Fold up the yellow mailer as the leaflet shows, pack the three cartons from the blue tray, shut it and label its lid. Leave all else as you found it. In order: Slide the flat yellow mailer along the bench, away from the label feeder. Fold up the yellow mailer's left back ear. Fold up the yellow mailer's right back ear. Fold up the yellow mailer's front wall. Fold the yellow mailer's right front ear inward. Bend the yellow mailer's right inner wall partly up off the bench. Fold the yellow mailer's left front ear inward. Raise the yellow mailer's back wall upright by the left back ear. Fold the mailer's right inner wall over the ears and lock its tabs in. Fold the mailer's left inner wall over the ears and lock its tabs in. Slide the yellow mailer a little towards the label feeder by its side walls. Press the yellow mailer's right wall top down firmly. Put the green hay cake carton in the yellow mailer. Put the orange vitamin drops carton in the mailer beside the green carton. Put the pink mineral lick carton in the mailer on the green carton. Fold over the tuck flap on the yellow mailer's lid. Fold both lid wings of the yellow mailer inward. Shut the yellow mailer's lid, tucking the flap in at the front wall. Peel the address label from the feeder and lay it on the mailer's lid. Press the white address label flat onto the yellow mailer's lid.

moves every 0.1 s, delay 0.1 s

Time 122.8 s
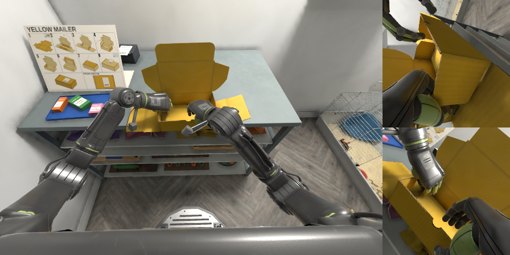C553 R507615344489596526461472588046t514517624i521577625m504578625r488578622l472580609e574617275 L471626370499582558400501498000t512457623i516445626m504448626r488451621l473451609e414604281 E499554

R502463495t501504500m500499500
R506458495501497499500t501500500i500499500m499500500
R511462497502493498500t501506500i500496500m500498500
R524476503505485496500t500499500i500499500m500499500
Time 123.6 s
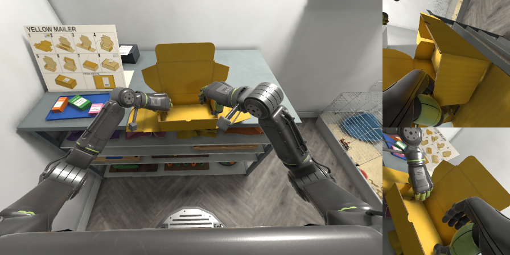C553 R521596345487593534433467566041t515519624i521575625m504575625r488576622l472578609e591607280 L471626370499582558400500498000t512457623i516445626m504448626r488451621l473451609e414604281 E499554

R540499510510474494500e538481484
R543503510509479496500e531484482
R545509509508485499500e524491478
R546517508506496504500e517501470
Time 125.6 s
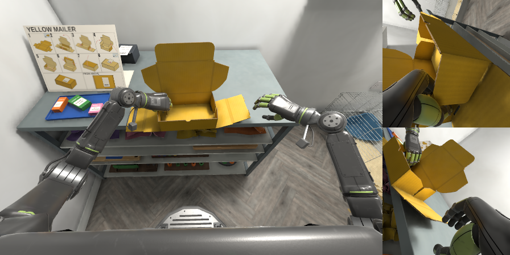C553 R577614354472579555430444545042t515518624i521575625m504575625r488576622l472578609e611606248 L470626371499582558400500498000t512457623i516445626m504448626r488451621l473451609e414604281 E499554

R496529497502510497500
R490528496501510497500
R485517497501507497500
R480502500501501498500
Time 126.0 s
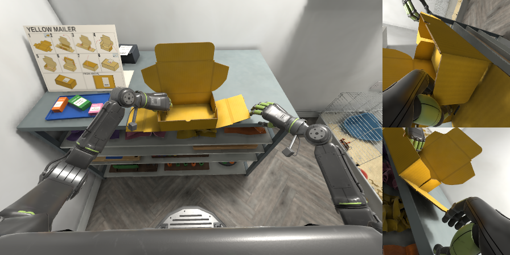C553 R575623353482578559434445552041t515518624i520573625m504575625r488576622l472578609e607610242 L470626371499582558400500498000t512458623i516445626m504448626r488451621l473451609e414604281 E499554

R474492502500495498500
R475485506501490498500i502508501
R479483508502485497500i502511501
R482481509502483497500i502510501
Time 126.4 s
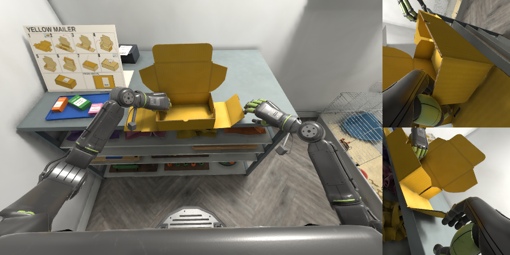C553 R566619355478577560429446544040t515518624i520572625m504575625r488576622l472578609e606611244 L470626371498582558400500497000t513458623i516445626m504448625r488452620l473451609e414604281 E499554

R481481509501483498500
R479481510500484497500
R479481511500484497500
R479483510500485497500i501501500
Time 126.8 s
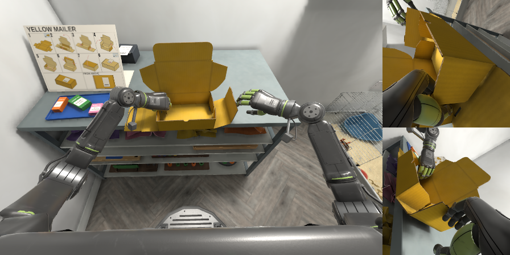C553 R558610358467577554418448524044t515518624i522579626m504575625r488576622l472578609e607607257 L470626371498582558400500497000t513458623i516445626m504448625r488452621l473451609e414604281 E499554

R477484509500485498500i500499500
R476486508499486499500
R475488507499487500500i499498500 L500511498
R470492505500487500500 L500514498499501500500
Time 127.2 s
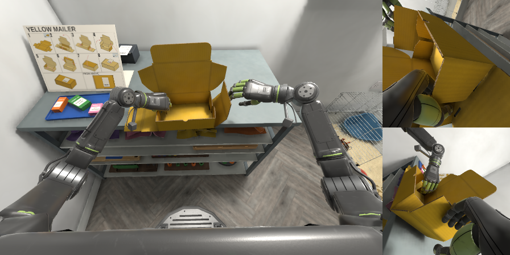C553 R550604361459578547414450508041t515518624i522574625m504574625r488576622l472578609e604603272 L470626371498582558400500497000t513458623i516445626m504448625r488452620l473451609e414604281 E499554

R471495506500489499500i500502500 L499516498500501500500
R484497504500494499500 L499517497
R495499502
hold
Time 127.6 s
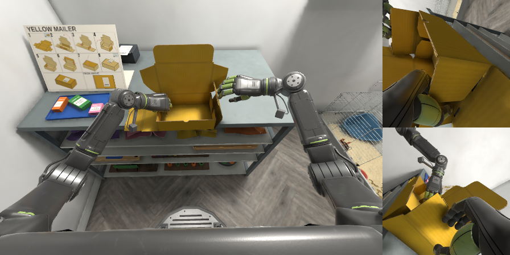C553 R540602363452578540413450494042t515518624i521575625m504575625r488576622l472578609e598601281 L470627371499580560400501497000t512458623i516445626m504448625r488452621l473451609e414605280 E499554

hold
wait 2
R500501500
Ri500502500
hold
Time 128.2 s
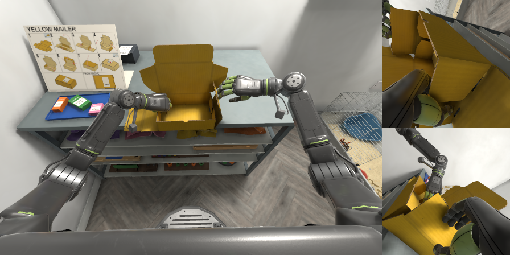C553 R540602363452578540414450495042t515518624i521576625m504575625r488576622l472578609e598601281 L470627371499580560400501497000t512458623i516445626m504448625r488452621l473451609e414605280 E499554

R500500501
hold
R498500501
R490500499
R482501498500501500500i499501501
R479503498500502500500
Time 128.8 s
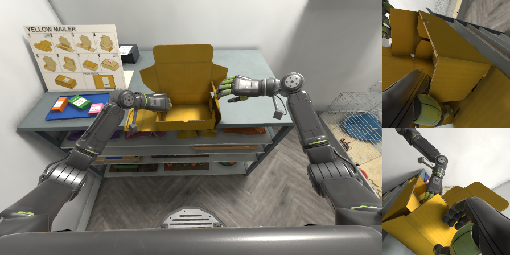C553 R537602362452578540413450495042t515518624i521575625m504575625r488576622l472578609e598601281 L470627371498580560400500497000t512458623i516445626m504448625r488452621l473451609e414605280 E499554

R479505498i500502501
R480508499
R482510500
R489507501i501503500
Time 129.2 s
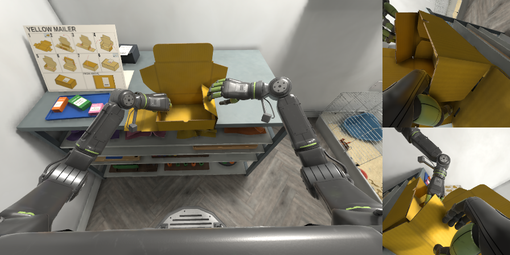C553 R529605361453578541413450496042t515518624i520574626m504575625r488576622l472578609e594604281 L470627371498580560400500497000t512458623i516445626m504448625r488452621l473451609e414605280 E499554

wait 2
R499501501i501504500
R498502501
R493510501500500497500
R489518501500500493500
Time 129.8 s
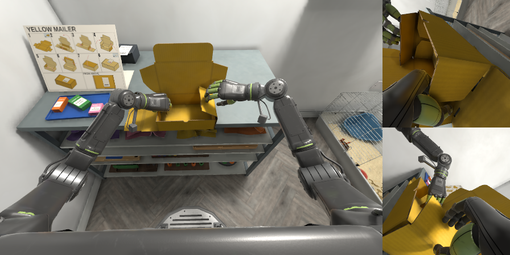C553 R527606361453578541414450496042t515518624i521575625m504575625r488576622l472578609e593605281 L470627371498580560400500497000t512458623i516445626m504448625r488452621l473451609e414605280 E499554

R491520501500500489500
R496522501500500486500t501501501
R497521501500500484500t502504500i500499500r500494499l500495500
R498517501501500483500t502508500i500495500m500498500
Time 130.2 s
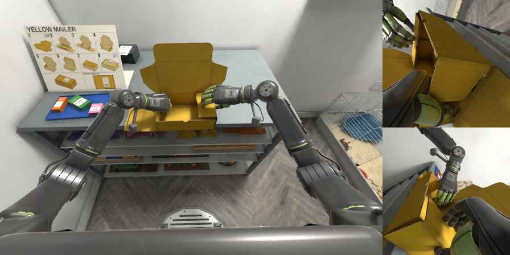C553 R524613362465584541407463496045t514516624i521578625m504575625r488576622l472578609e592604282 L470627371498580560400500497000t512458623i516445626m504448625r488452621l473451609e414605280 E499554

R499515502501500482500t501507499
R500515503500499483500i500495500r500498500
R502515507499497486500t500505500i500496500m500498500r500498500l500497500
R504516512497495489500t500504500m500498500
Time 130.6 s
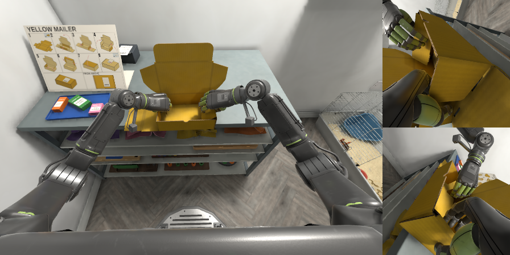C553 R525620362487590542401488495037t515522624i521574625m504574625r488571621l472573609e592601286 L470627371499580560400501497000t512458623i516445626m504448625r488452621l473451609e414605280 E499554

R506515516496493492500t500502500m500498500r500497500
R506513516496493495500t500494500i500502500m500503500r500507500l501507500
R504507511i500503500
R502502504500499499500t500494501r500507500
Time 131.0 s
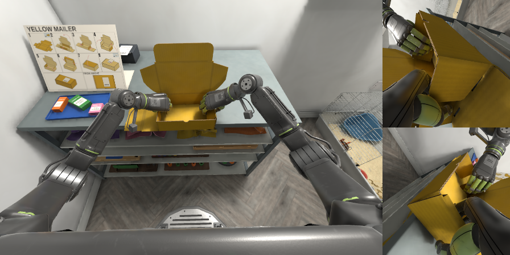C553 R527626367494593536401499486033t515524624i521574625m504572625r488569621l472572609e587596293 L470627371499580560400501497000t512458623i516445626m504448625r488451621l473451609e414605280 E499554

R501500501l500502500
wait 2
Ri500497500
Rt500507500i500499500m500495500r500495500l500496500
hold
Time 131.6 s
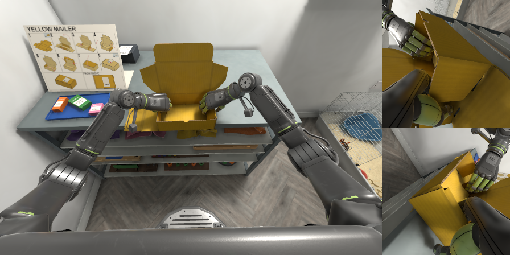C553 R528627368495593536401500485043t515518625i521578626m504575625r488576621l473578609e587596294 L470627371499580560400501497000t512458623i516445626m504448625r488451621l473451609e414605280 E499554

Rl500496500
Rt500505500m500501500r500496500l500496500
Rt500505500r500496500l500495500
Rt500505500r500496500l500495500
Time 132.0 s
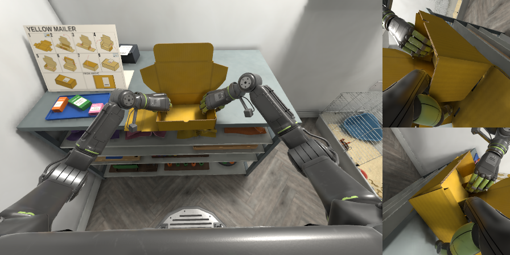C553 R528627368495593536401500485035t515525625i521578626m504573626r488571621l472573609e587596294 L470627371499580560400501497000t512458623i516445626m504448625r488451621l473451609e414605280 E499554

Rt500505500r500496500l500495500
Rt500504500r500501500l500495500
Rt500505500r500501500l500495500
Rt500505500l500494500
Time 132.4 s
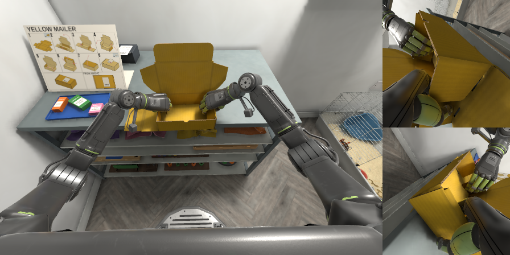C553 R528627368495593536401500485029t515532625i521578626m504575625r487569622l472566609e587596294 L470627371499580560400501497000t512458623i516445626m504448625r488451621l473451609e414605280 E499554

Rt500505500l500494500
Rt500503500l500494500
Rt501512496i500493499m500496499l500511500
Rt502524490i500486498m500493498
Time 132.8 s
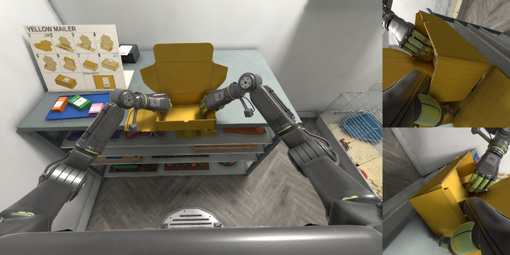C553 R528627368495593536401500485026t515535625i521578626m504575625r487569622l472561610e587596294 L470627371499580560400501497000t512458623i516445626m504448625r488451621l473451609e414605280 E499554

Rt504532483i500481496m500490497r500499499
Rt504529485
Rt504528486i499483496m500491498r500496499l500498500
Ri499483496r500497500l500498500
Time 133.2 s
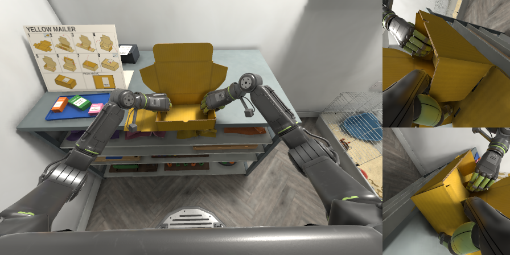C553 R528627368495593536401500486016t515541623i521573625m504571624r487569621l472572609e587596294 L470627371498580560400500497000t512458623i516445626m504448625r488452621l473451609e414605280 E499554

hold
Rr500498500l500498500
R496498500500500501500
R497498500499500503500r501500500l500499500
